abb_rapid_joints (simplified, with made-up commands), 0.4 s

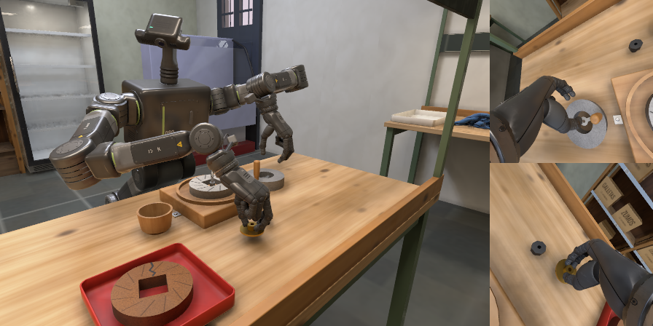R joints 83 36 -66 89 61 -69 23, 627 -139 44, 0 0 -100, 90 43 0, 14, tips 16 32 124, 24 61 125, 6 62 126, -10 40 60, -21 40 55. L joints 122 38 -99 116 85 -90 97, 458 124 120, -23 -8 -97, -91 -33 24, 47, tips 15 -16 124, 24 -78 125, 6 -77 125, -10 -40 66, -22 -39 59. Torso joints 178. Base. Camera 1059 -586 394, -68 66 -31, 70 72 1
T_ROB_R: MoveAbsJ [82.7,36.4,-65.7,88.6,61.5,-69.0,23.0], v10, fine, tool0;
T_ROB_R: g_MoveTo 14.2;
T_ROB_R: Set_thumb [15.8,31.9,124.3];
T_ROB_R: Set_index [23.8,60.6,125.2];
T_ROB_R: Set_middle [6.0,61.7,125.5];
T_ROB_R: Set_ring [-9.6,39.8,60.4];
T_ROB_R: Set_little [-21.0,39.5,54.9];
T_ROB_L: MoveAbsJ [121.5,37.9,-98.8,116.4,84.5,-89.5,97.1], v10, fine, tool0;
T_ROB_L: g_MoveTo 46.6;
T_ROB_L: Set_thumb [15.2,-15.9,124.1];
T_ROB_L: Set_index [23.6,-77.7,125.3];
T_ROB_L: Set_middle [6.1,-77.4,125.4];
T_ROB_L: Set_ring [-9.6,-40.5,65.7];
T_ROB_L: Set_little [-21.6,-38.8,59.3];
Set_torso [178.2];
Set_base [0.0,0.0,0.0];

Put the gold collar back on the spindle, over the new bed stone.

T_ROB_R: MoveAbsJ [85.6,40.4,-62.9,103.0,65.5,-76.9,28.0], v300, fine, tool0;
T_ROB_R: g_MoveTo 0.0;
T_ROB_R: Set_thumb [15.8,43.9,120.3];
T_ROB_R: Set_index [22.5,55.8,123.2];
T_ROB_R: Set_middle [6.0,54.7,122.5];
T_ROB_R: Set_ring [-9.5,40.8,57.6];
T_ROB_R: Set_little [-21.2,40.8,51.6];
T_ROB_L: MoveAbsJ [116.2,43.8,-101.7,118.6,78.1,-84.1,90.5], v150, fine, tool0;
T_ROB_L: Set_thumb [15.1,-16.0,124.1];
T_ROB_L: Set_index [23.6,-77.5,125.2];
T_ROB_L: Set_middle [6.1,-77.4,125.7];
T_ROB_L: Set_ring [-9.7,-40.6,65.5];
T_ROB_L: Set_little [-21.4,-38.8,59.4];
Set_torso [179.2];
Set_base [-0.1,0.2,0.0];
